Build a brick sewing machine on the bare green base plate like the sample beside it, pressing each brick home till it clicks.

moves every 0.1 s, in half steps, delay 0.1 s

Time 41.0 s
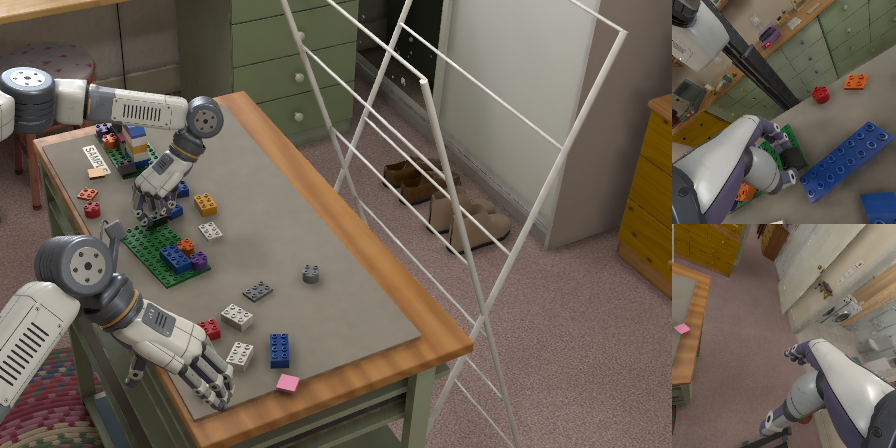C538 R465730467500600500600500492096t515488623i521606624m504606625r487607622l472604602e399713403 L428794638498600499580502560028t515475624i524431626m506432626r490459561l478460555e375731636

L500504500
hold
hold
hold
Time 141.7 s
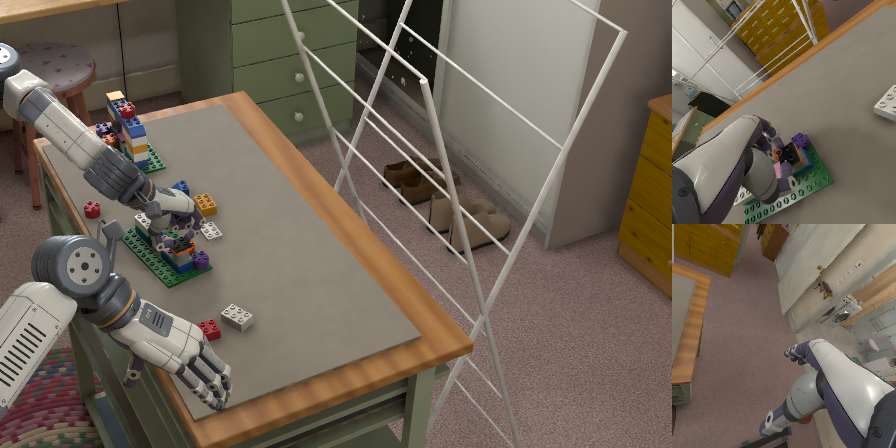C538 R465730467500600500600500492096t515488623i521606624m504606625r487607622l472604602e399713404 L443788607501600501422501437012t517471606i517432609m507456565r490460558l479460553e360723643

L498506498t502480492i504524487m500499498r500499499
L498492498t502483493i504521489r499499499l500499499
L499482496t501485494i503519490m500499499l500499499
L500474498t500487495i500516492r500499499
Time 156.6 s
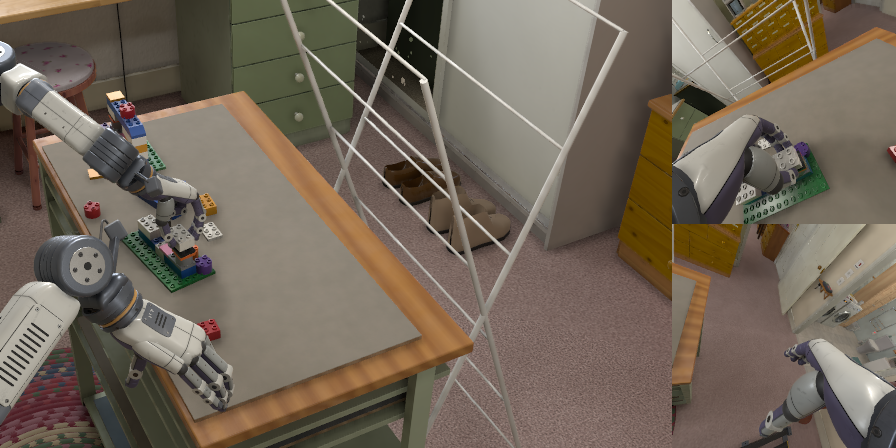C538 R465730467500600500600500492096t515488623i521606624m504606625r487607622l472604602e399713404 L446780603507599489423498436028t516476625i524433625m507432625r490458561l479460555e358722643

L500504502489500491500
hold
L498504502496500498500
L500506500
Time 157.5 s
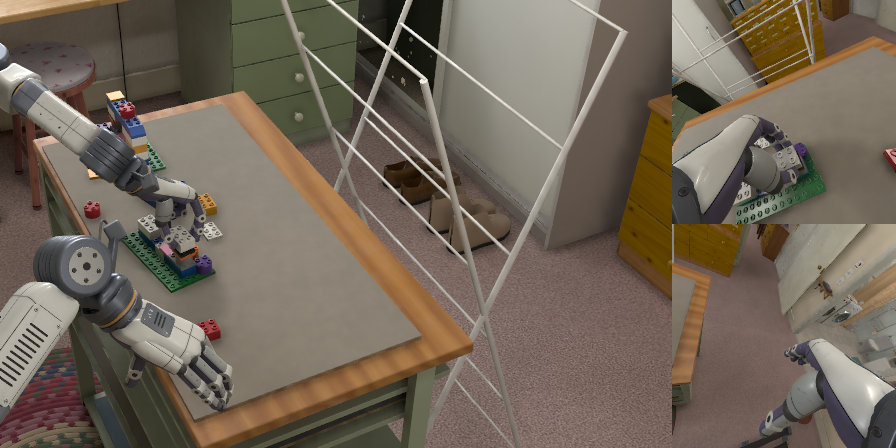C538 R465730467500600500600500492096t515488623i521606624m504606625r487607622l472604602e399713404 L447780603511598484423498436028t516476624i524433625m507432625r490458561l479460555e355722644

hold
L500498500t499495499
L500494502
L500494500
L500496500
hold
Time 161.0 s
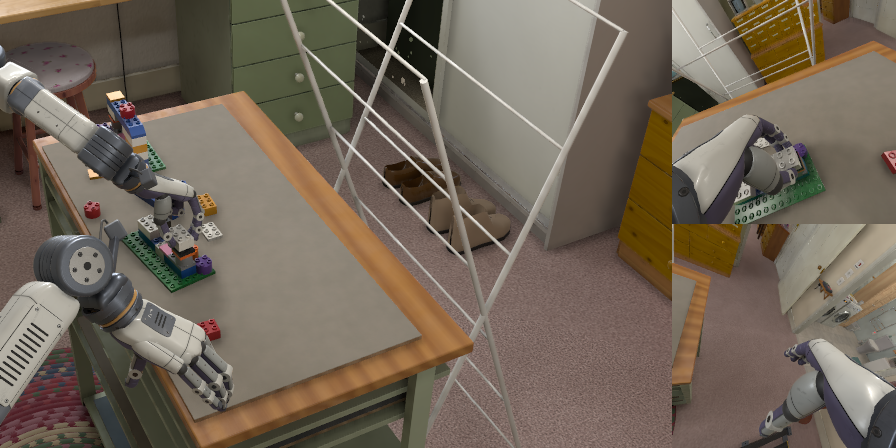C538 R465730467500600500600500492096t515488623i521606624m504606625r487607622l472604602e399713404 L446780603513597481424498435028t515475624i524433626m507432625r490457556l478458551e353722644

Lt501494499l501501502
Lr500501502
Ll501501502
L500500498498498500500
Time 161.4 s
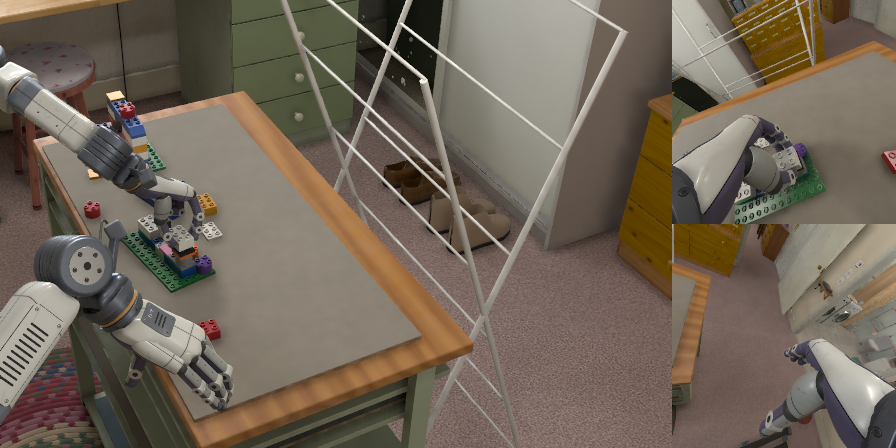C538 R465730467500600500600500492096t515488623i521606624m504606625r487607622l472604602e399713404 L446780603513597481424498435028t515476625i524433626m507432626r490458558l479459553e353722644

L500500498498498498500i499503499r500500501
L500502498t501495499l500500501
hold
L500506500r500500501
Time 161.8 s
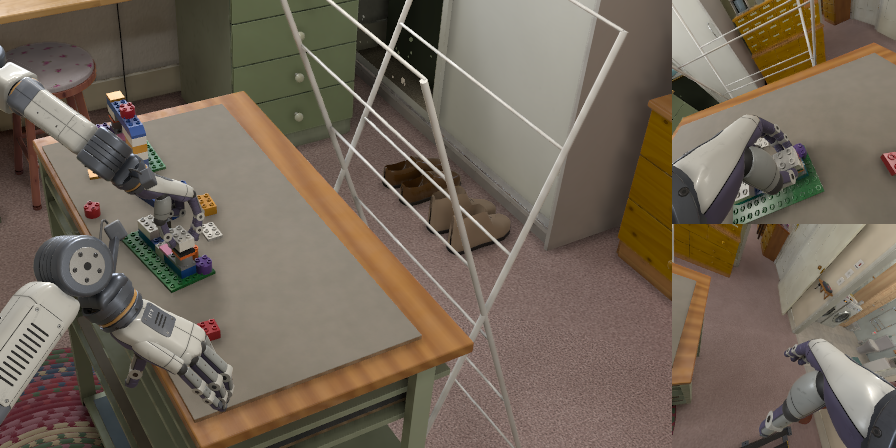C538 R465730467500600500600500492096t515488623i521606624m504606625r487607622l472604602e399713404 L446780603514597480424498435028t515476624i524433626m507432626r490458559l478459554e353722645

L500508500
hold
hold
hold
hold
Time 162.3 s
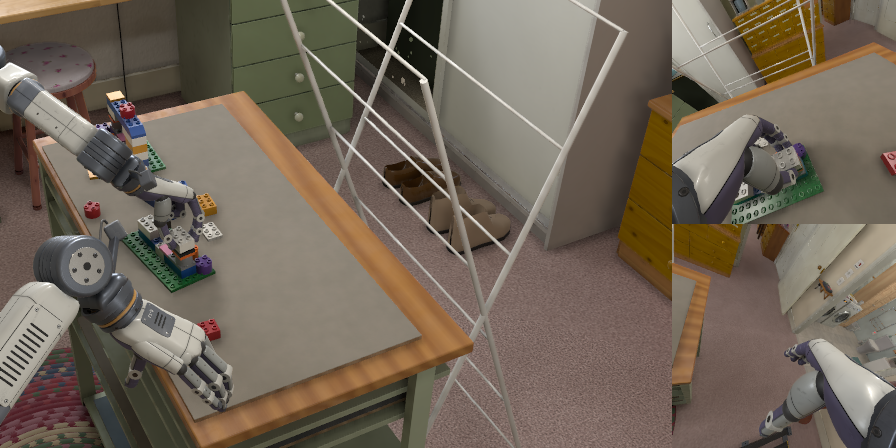C538 R465730467500600500600500492096t515488623i521606624m504606625r487607622l472604602e399713404 L446781603515597480424498435028t515476624i524433626m507432626r490458560l478459554e353722645

L500504500
hold
hold
L500502502
L499502504500502500500
hold
L500504502
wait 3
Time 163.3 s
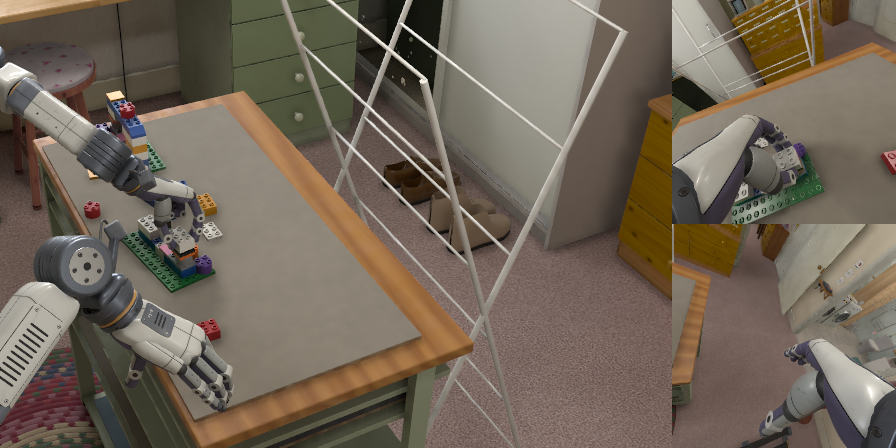C538 R465730467500600500600500492096t515488623i521606624m504606625r487607622l472604602e399713404 L446781603515597480424498435028t515476624i524433626m507432626r490458560l478459554e352722645

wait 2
L500506502t501484496i499508498m499506497r500501501
L500510502t503470490i498515496m499513495r500501500
L500516502t505457480i497522492m499520491r500500498l500500499
L500520502t505457480i497522492m499520491l500499498
L500524502i497523492r500499497
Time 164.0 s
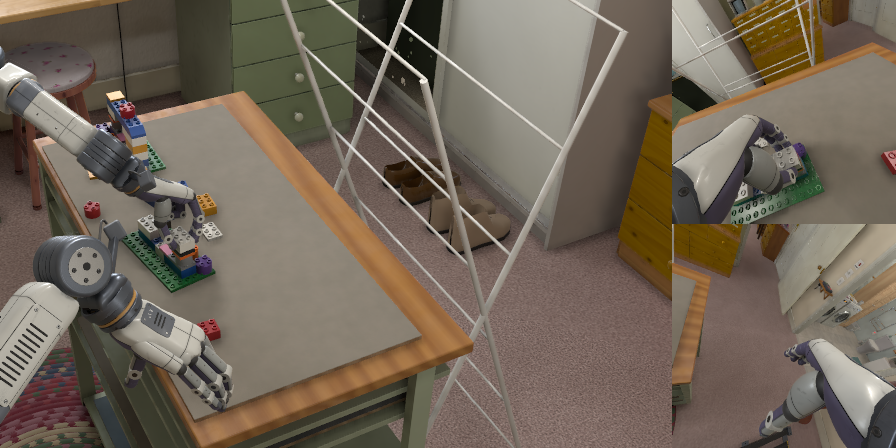C538 R465730467500600500600500492096t515488623i521606624m504606625r487607622l472604602e399713404 L446781603515597480424499435025t515474624i523434625m506433625r490459560l478459554e352722645

L500524502l500499498
L499524504r500499498
hold
hold
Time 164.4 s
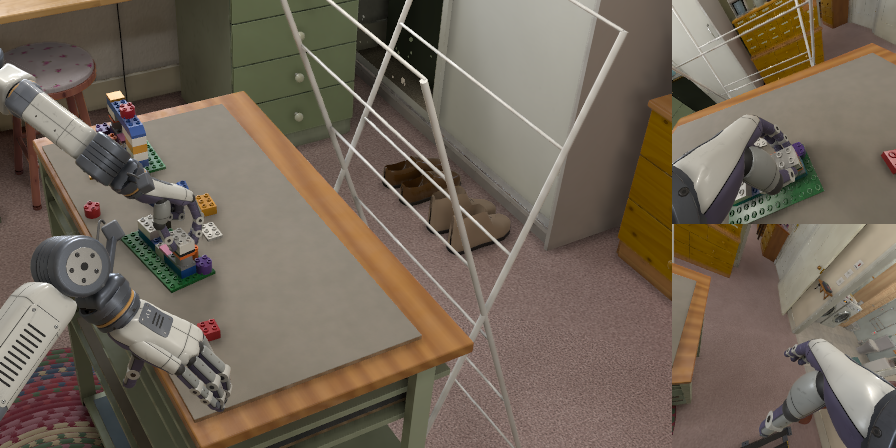C538 R465730467500600500600500492096t515488623i521606624m504606625r487607622l472604602e399713404 L446782603516597480424499436025t515474624i523434625m506433625r490458557l478458552e352722645

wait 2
L500514502t502477493i499512497m500511496
L500506502t499500500i500501500m500501500
L502502502t500502500i500498500m500498500
L500498502t500504500i499496500m500496500
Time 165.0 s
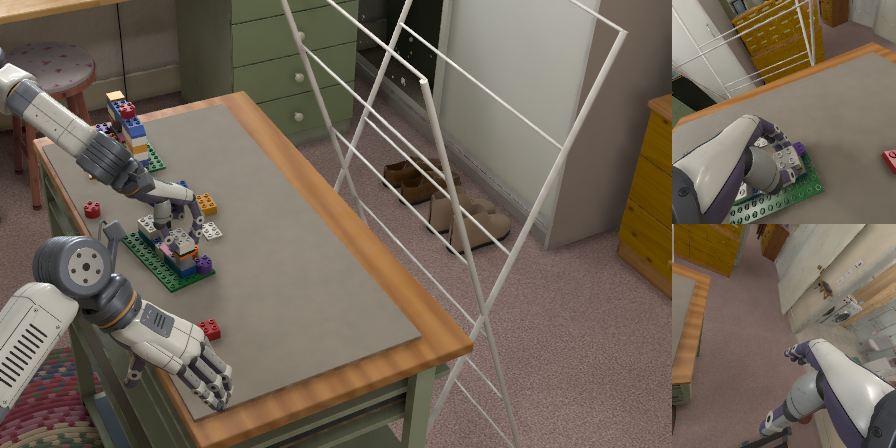C538 R465730467500600500600500492096t515488623i521606624m504606625r487607622l472604602e399714404 L446782603515597480424498435029t515476624i523433626m506432625r490457557l478458551e352722645

Lt500507500i500492500m500492500r500501502l500500501
L500494500i500494500r500501504l501503503
L502486500t500503500i501497500m500497500l500501503
L502472502t500499500r500503504l501503504
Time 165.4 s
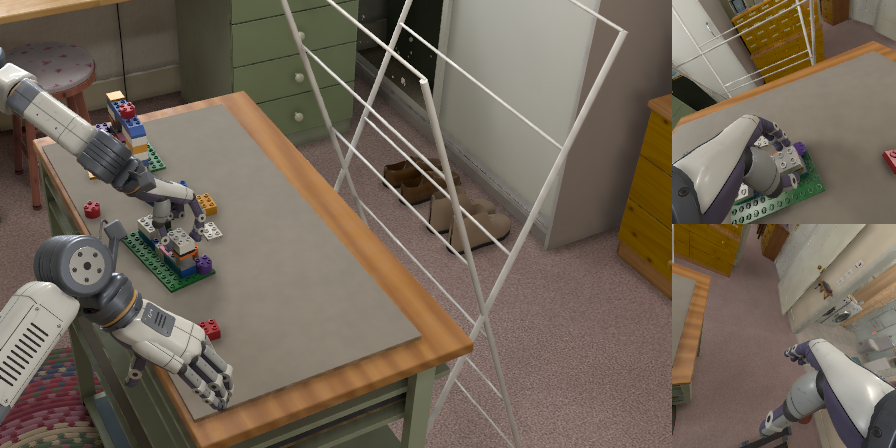C538 R465730467500600500600500492096t515488623i521606624m504606625r487607622l472604602e399713404 L446781604514597480424498435042t515482624i523426626m506425625r490458559l478460553e352722645

L501456520502504502500r500502504l501501505
L503450543505506505500
L507474571509510505500r500500502
L511506592511512507500t500501500i500499500m500499500r500500502
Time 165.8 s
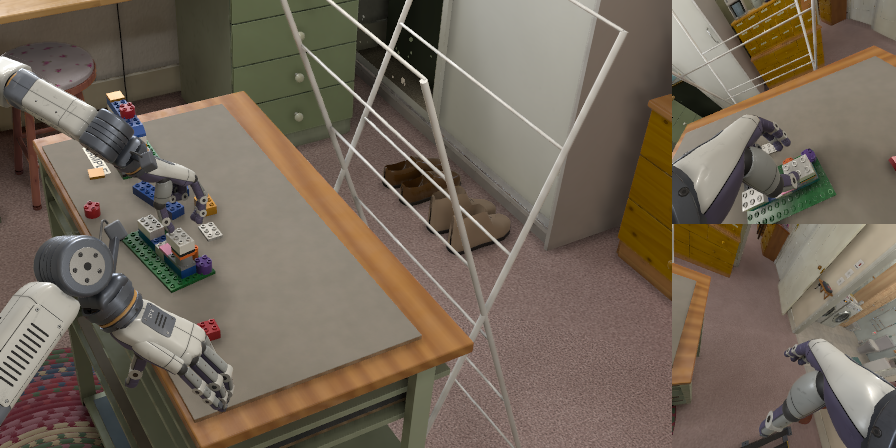C538 R465730467500600500600500492096t515488623i521606624m504606625r487607622l472604602e399713404 L447773609512598482422498437040t515481624i524426626m506426625r490461564l479461558e350721645

L511532602513514508500l500500501
L509538602513514508500r500499501
L509540604513514506500r500499501
L509536602513514506500
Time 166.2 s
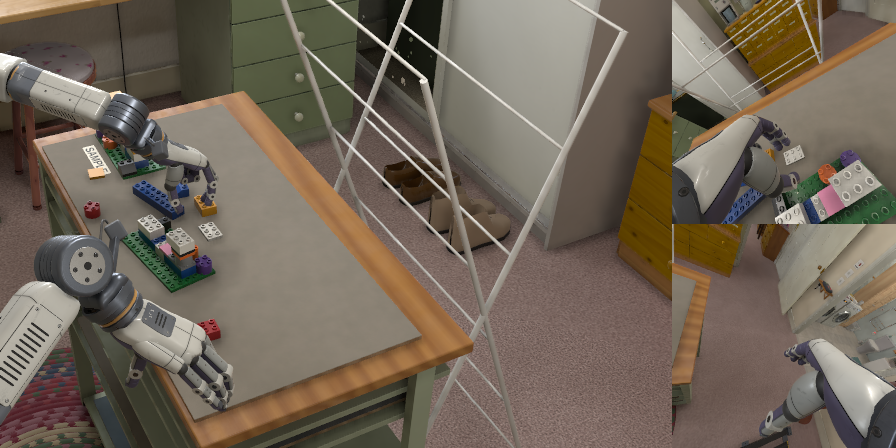C538 R465730467500600500600500492096t515488623i521606624m504606625r487607622l472604602e399713404 L449780632505599491416499446042t515482624i524425626m506425625r490460566l479461560e345721646

L508536598513512506500
L509534590511512505500
L507534571510510503500
L505532553508508503500
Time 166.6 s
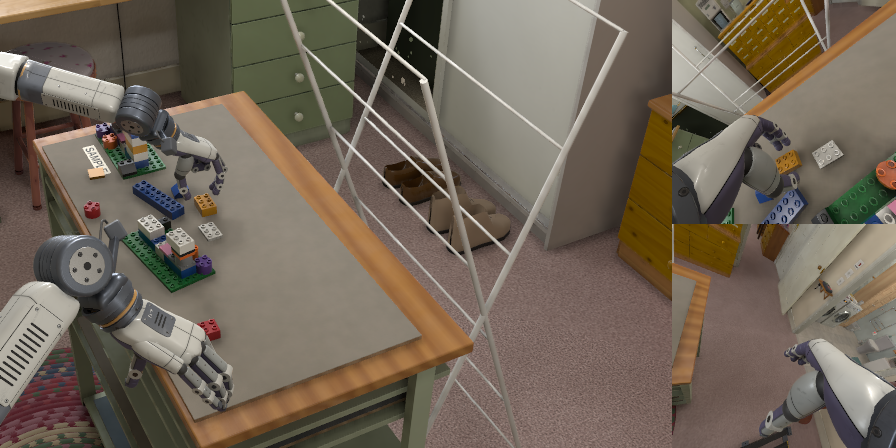C538 R465730467500600500600500492096t515488623i521606624m504606625r487607622l472604602e399713404 L450786649501600497412499453042t515482624i524425626m506425625r490460566l479461560e346721646

L502528529506504501500
L500522512
hold
hold
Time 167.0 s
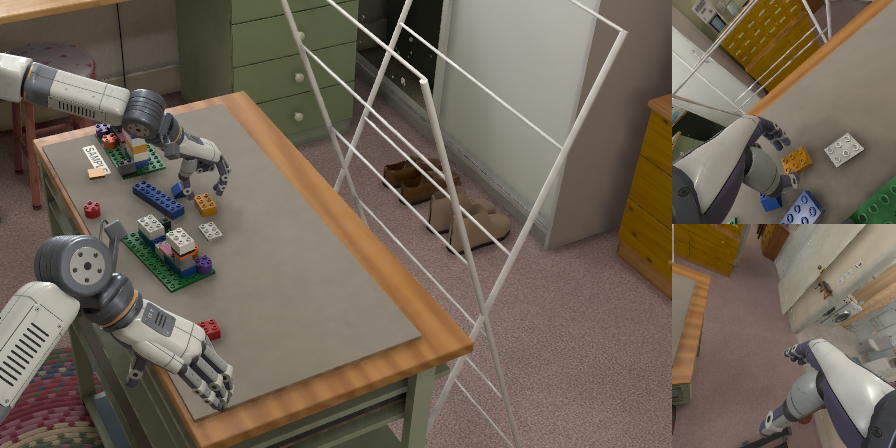C538 R465730467500600500600500492096t515488623i521606624m504606625r487607622l472604602e399713404 L450791654500600500411500455042t515482624i524425626m506425625r490460566l479461560e348722645

L500500498
hold
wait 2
L502512500
L502524500
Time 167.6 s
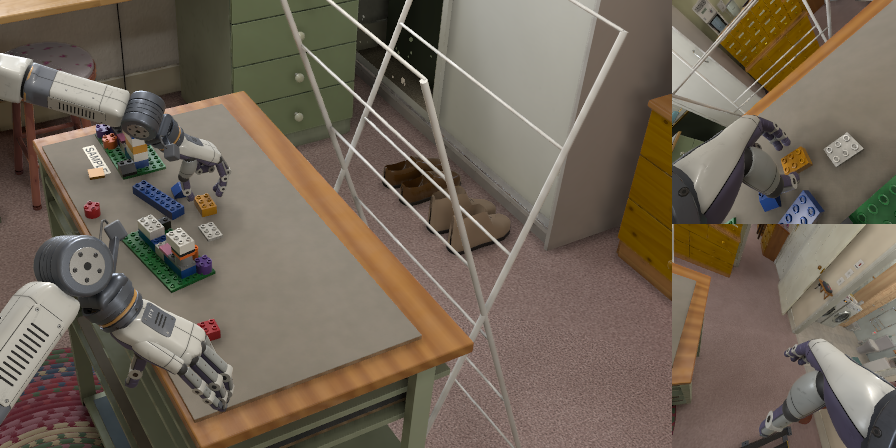C538 R465730467500600500600500492096t515488623i521606624m504606625r487607622l472604602e399713404 L450791654500600500411500455042t515482624i524425626m506425625r490460566l479461560e348722645

L502528498
L500522498t500495500i500506500m500504500
L500516500
Lt500495500i500506500m500504500
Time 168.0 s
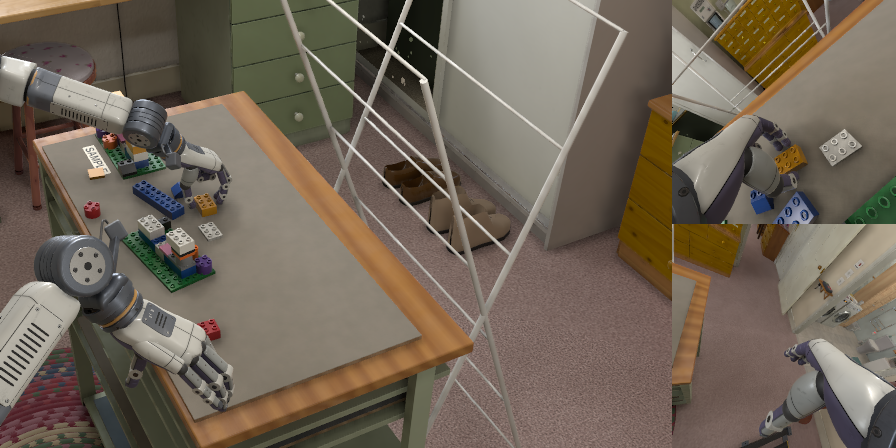C538 R465730467500600500600500492096t515488623i521606624m504606625r487607622l472604602e399713404 L450796654500600500411500455037t515479624i524428626m506427625r490460566l479461560e349722645

L500504500t500496500i500506500m500504500
Lt500496500i500506500m500504500
Lt500501500i500501499m500504500
Lm500504500
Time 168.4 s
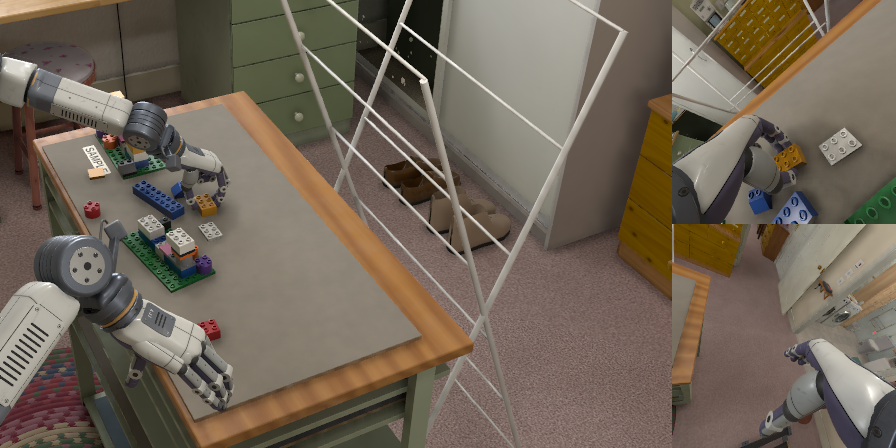C538 R465730467500600500600500492096t515488623i521606624m504606625r487607622l472604602e399713404 L450797654500600500411500455029t515476625i524433626m506431625r490460566l479461560e349723645

Lt500497499i499505499m500501500
Lt500493499r500500498l500499498
Lr500500497
Ll501500497
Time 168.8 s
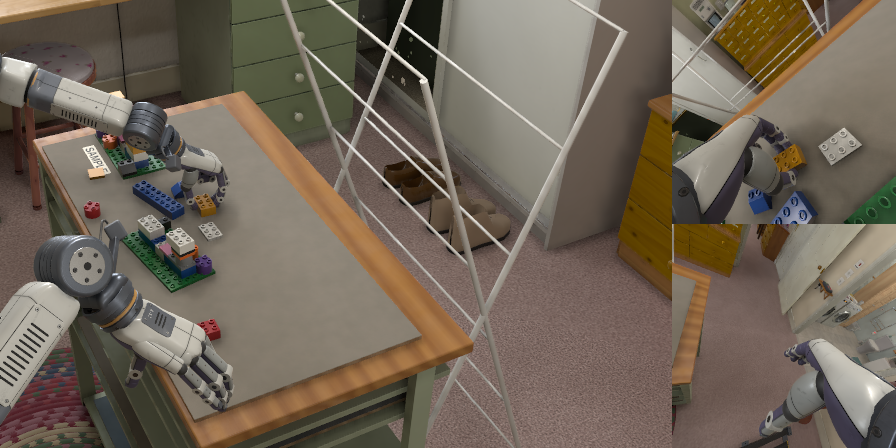C538 R465730467500600500600500492096t515488623i521606624m504606625r487607622l472604602e399713404 L450797654500600500411500455028t515476624i524433626m506432625r490460564l478461558e349723645

Li500505499r500500497l500500498
Ll500499498
Lr500499498
hold
hold
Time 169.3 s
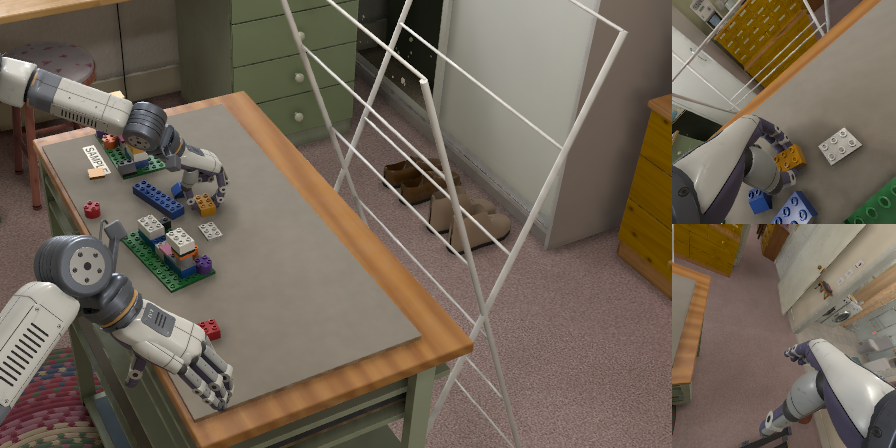C538 R465730467500600500600500492096t515488623i521606624m504606625r487607622l472604602e399713404 L450797654500600500411500455028t515476624i524434626m506432625r490459561l478460556e349723645

L500486500
L496468498
L486442482500496500500
L470428464500492500500t502495499m500501499
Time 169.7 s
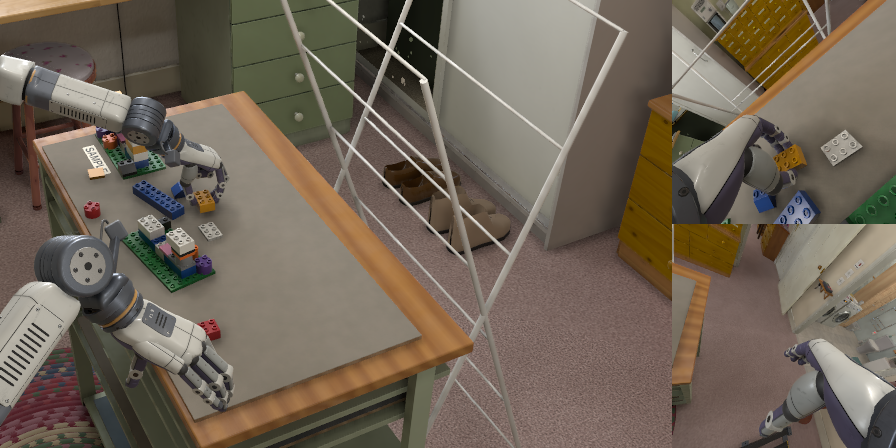C538 R466730467500600500600500492096t515488623i521606624m504606625r487607622l472604602e399713404 L450793654500600500411500455028t514476624i524434626m506432625r490459561l478460556e348722645

L451438439500486500500
L435460421500482500500
L428478412500480502500
L432488417500480502500
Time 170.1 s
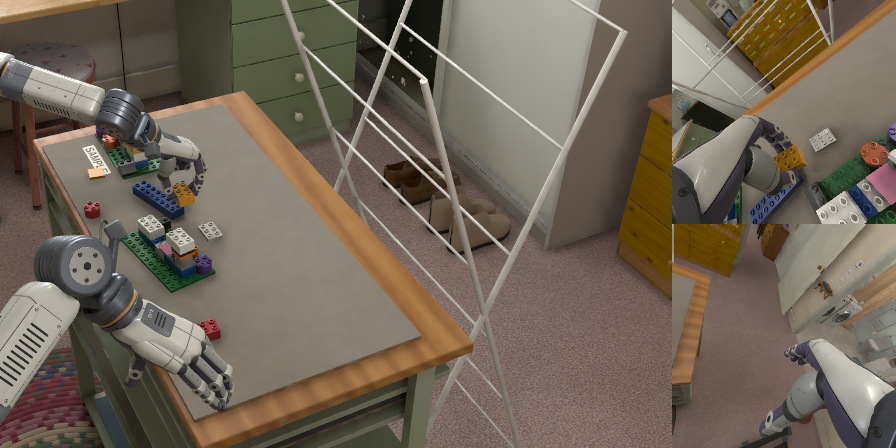C538 R465730467500600500600500492096t515488623i521606624m504606625r487607622l472604602e399713404 L440782641501600501416501446028t515476624i524434626m506432625r490459561l478460556e339720646

L443496428498482502500
L455502444498486500500
L472512466
L488518484500498502500
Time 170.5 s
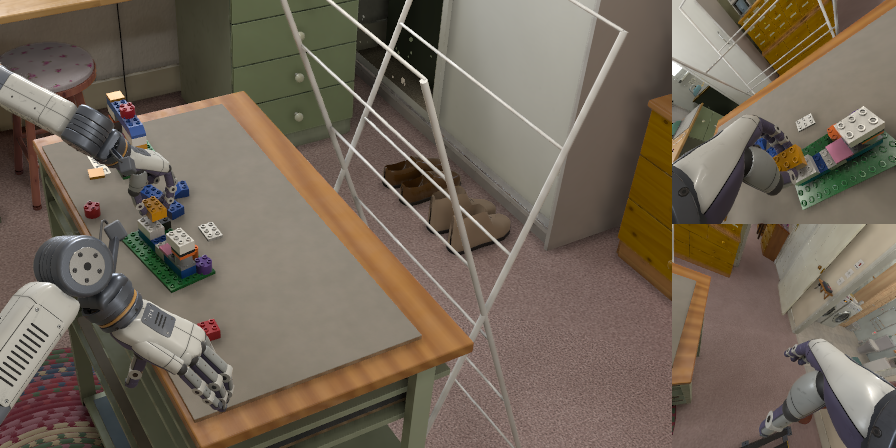C538 R465730467500600500600500492096t515488623i521606624m504606625r487607622l472604602e399713404 L429781627501600500423501437028t515476624i524434626m506432625r490459561l478460556e334718646

L497516496
hold
hold
hold
